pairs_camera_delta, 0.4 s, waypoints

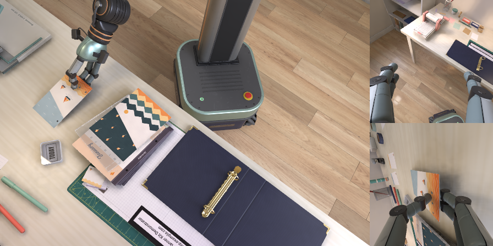R -303 -109 863, -51 75 41, 41 -21 89, 0, tips 0 -8 144, 12 8 146, -12 8 146. L 596 -37 648, -26 89 37, -96 -21 -17, 126, tips 0 75 145, 12 -74 147, -12 -74 147. Camera 1552, 11 -42 -90

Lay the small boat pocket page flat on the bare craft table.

R: position x=+0 y=+3 z=+11 rotation rx=+1.2 ry=+1.0 rz=-0.2 thumb thumb_x=+0 thumb_y=+6 thumb_z=-2 index index_x=+0 index_y=-5 index_z=-2 middle middle_x=+0 middle_y=-6 middle_z=-3 | L: position x=+0 y=+0 z=+0 rotation rx=-0.1 ry=+0.0 rz=+0.0
